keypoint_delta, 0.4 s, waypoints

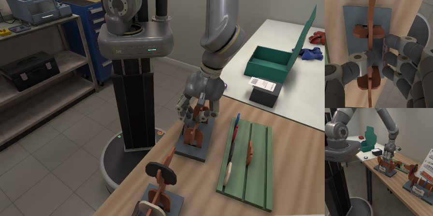R 112 458 482, -12 99 5, -93 -13 34, 13, tips 0 -18 175, 30 18 178, 0 18 178, -30 18 179. Base. Camera 1465, 0 66 75, 100 -1 0

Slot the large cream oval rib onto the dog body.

R516456472506501498491498505t500495501i500503500m500503500r500503500 B500500500
